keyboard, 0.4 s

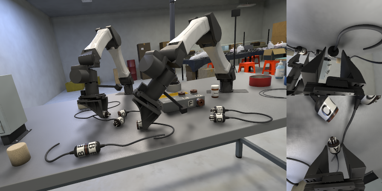R -205 232 633, -4 98 -17, -15 -18 -97, 44. L -20 231 486, -67 74 -3, 4 0 -100, 48. Camera 250, -3 26 97, 99 12 0

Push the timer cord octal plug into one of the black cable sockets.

R> x9 L> a1 w1 x2
